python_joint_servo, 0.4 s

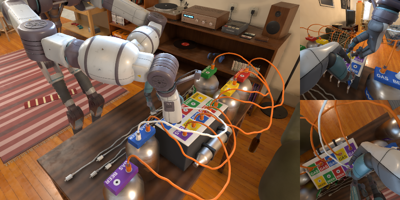R joints 109 17 -91 42 104 -79 86, 941 -55 248, -27 74 -62, 35 -52 -78, 9, tips 21 37 153, 23 79 155, 9 54 93. L joints 92 20 -80 93 19 -82 121, 866 -76 235, 41 -35 -84, -76 -64 -11, 24, tips 21 -27 153, 22 -89 155, 8 -54 93. Torso joints 480. Base. Camera 1249 -584 781, -51 59 -63, 76 65 -1
right.servo_j([1.896, 0.299, -1.588, 0.728, 1.809, -1.381, 1.504])
right.gripper.move(0.009)
right.move_thumb(0.021, 0.037, 0.153)
right.move_index(0.023, 0.079, 0.155)
right.move_middle(0.009, 0.054, 0.093)
left.servo_j([1.600, 0.356, -1.388, 1.617, 0.327, -1.430, 2.115])
left.gripper.move(0.024)
left.move_thumb(0.021, -0.027, 0.153)
left.move_index(0.022, -0.089, 0.155)
left.move_middle(0.008, -0.054, 0.093)
torso.move(0.480)
base.move(0.000, 0.000, 0.000)

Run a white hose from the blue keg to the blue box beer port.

right.servo_j([1.894, 0.297, -1.583, 0.721, 1.814, -1.386, 1.499])
right.gripper.move(0.003)
right.move_thumb(0.021, 0.043, 0.153)
right.move_index(0.023, 0.075, 0.155)
left.move_thumb(0.021, -0.028, 0.154)
left.move_middle(0.008, -0.054, 0.092)
